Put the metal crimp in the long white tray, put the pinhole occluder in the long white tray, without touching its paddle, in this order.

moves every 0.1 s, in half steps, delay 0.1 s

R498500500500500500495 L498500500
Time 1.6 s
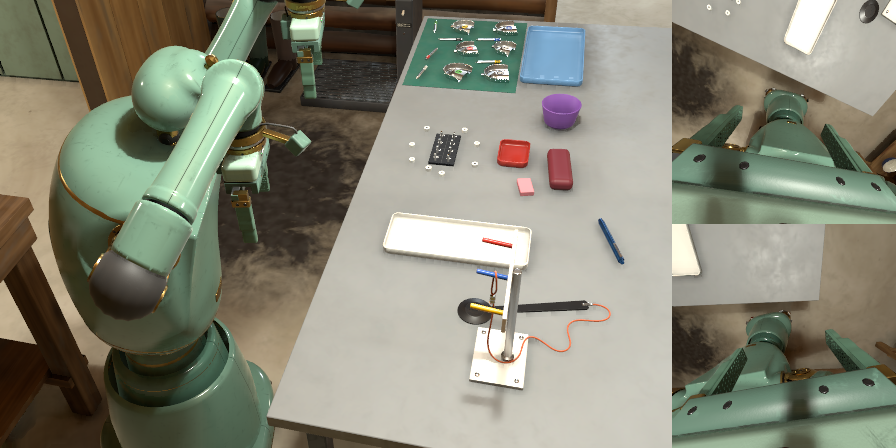C541 R457682468500600500492500400110e425660413 L478672549500600500493500400110e456648612

R510506500499500496500
R526514499499502492485e522516496
R548528497498504486500e533526492 L500498500
R572542495496504478489
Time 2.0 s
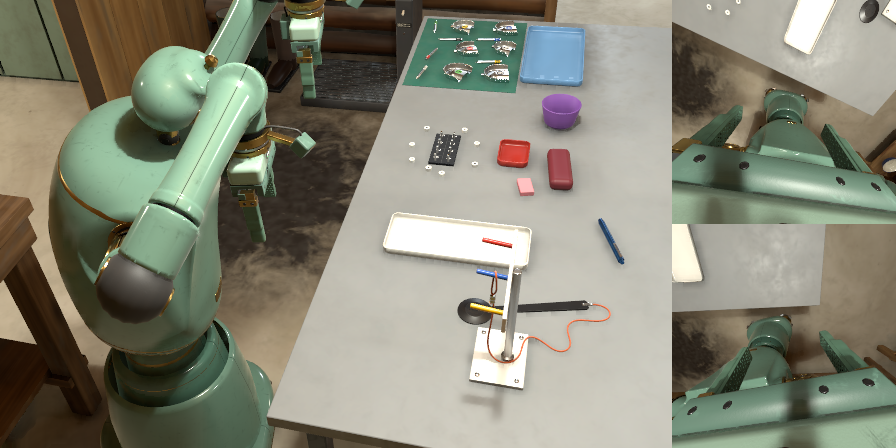C541 R463685467506600499491499400095e429663412 L478672549500600500493500400110e456649611

R588550494495506474500
R597554495495506470488 L498500500
R601556496496506468500
R601556494496506468489
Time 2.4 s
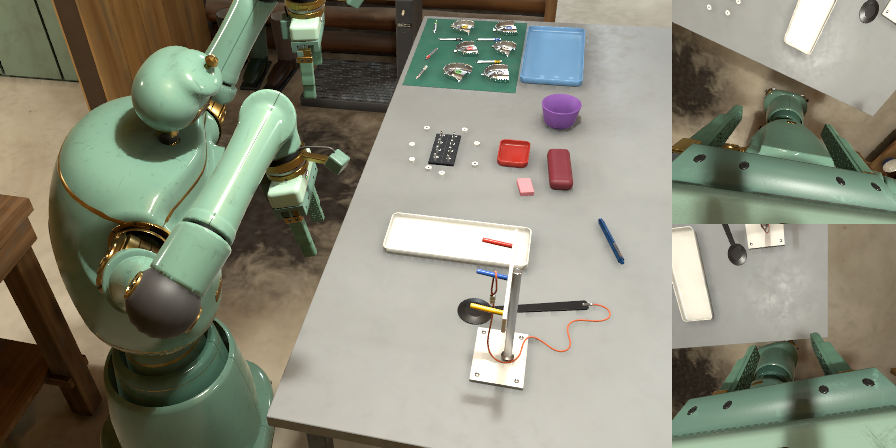C541 R483697466526596495486498401072e436670411 L478672549500600500493500400110e456648611

R601554494494506469500
R601554494494506469488
R601554494494506469500
R601556494494506467489
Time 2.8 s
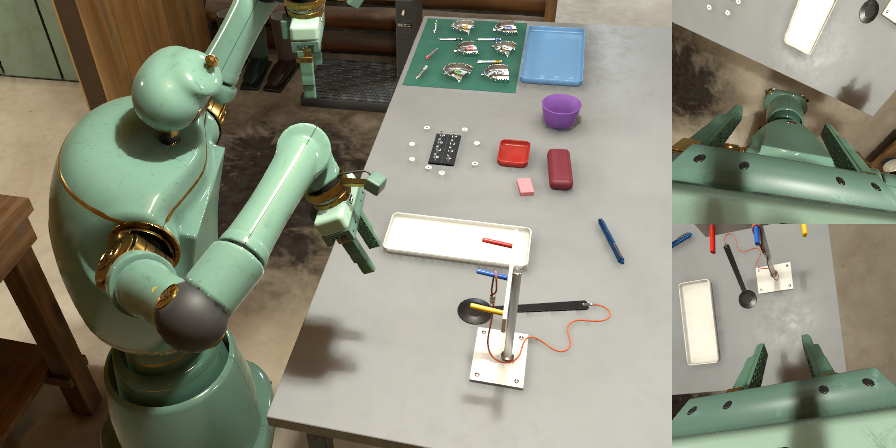C541 R505709465546588489481498402049e444677412 L478672549500600500493500400110e456648611

R599554494496506466500
R601554494496506468497
R596552491494504469500
R587548486495504470500
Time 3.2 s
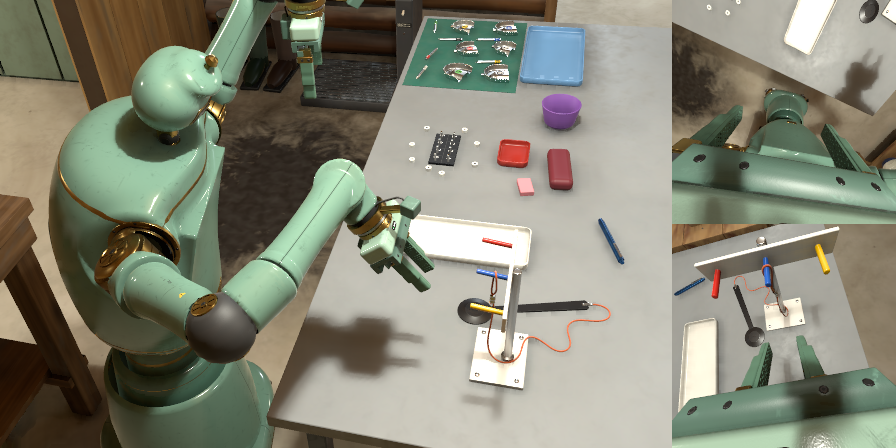C541 R527721463564575484476499403035e452685414 L478672549500600500493500400110e456648611

R567538486496504476500
R547526488497504482500
R527512493498502488500
R510504498
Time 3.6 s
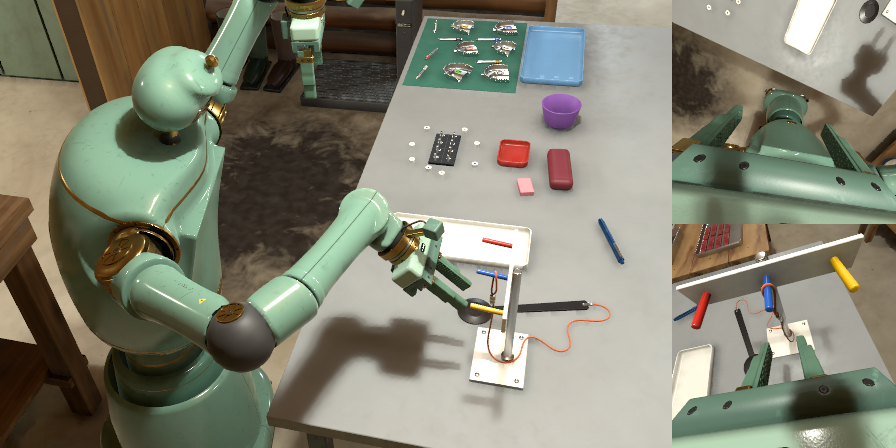C541 R538727461572566480474500404035e455690415 L478672549500600500493500400110e456648611

hold
hold
hold
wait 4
R511496496499500496500
